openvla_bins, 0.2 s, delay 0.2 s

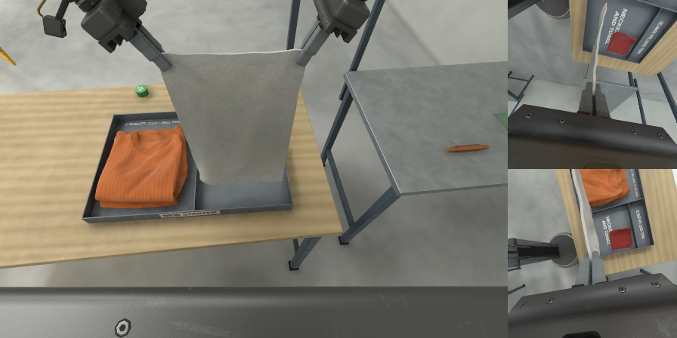R 90 -207 457, -42 50 76, -6 -85 53, 3. L -162 -194 449, 49 44 75, -6 -85 53, 3. Base. Head 0 58. Camera 820, 0 -53 -85

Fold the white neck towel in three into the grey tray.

126 121 139 128 128 128 0 126 121 139 128 128 128 0 128 128 128 128 128
